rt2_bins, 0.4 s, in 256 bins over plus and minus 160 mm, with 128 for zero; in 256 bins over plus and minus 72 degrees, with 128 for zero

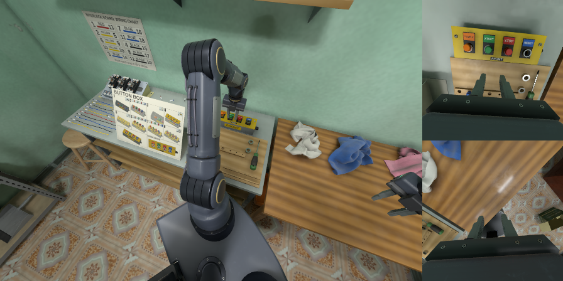R 523 -117 1036, 0 0 -100, -8 -100 0, 39. L 403 511 922, 0 0 -100, 64 -77 0, 31. Base. Head 60 55. Camera 9 63 1533, 29 49 -82, 86 -50 0

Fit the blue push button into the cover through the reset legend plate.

0 128 128 128 128 128 128 164 43 119 127 128 128 128 183 128 128 128 128 128
